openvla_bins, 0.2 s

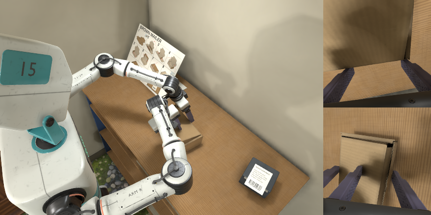R 50 118 1073, 28 50 82, -81 58 -8, 70. L 124 26 1196, 32 48 82, -50 -65 58, 110. Base. Camera 979, 0 -66 -75

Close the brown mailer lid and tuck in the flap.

125 135 133 116 114 141 139 128 128 128 128 128 128 220 128 128 128
